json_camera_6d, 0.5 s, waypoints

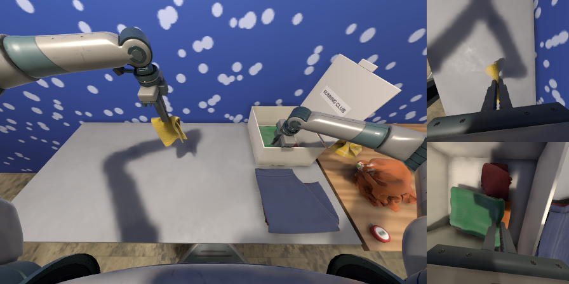R 334 21 788, -1 44 90, 0 90 -44, 11. L -196 -98 578, 0 54 84, -1 -84 54, 7. Base. Head 0 49. Camera 692, 0 -66 -75
{"right": {"position": [0.334, 0.021, 0.788], "rotation": [1.000, 0.001, 0.005, 0.001, 0.897, -0.441], "gripper": 0.011}, "left": {"position": [-0.196, -0.098, 0.578], "rotation": [-1.000, 0.007, -0.007, -0.010, -0.839, 0.543], "gripper": 0.007}, "base": [0.000, 0.000, 0.000], "head": [0.002, 0.850]}

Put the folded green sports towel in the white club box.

{"right": {"position": [0.334, 0.022, 0.786], "rotation": [1.000, 0.002, 0.006, 0.001, 0.874, -0.486], "gripper": 0.026}, "left": {"position": [-0.196, -0.098, 0.578], "rotation": [-1.000, 0.005, -0.005, -0.007, -0.840, 0.543], "gripper": 0.004}, "base": [0.000, 0.000, 0.000], "head": [0.002, 0.849]}
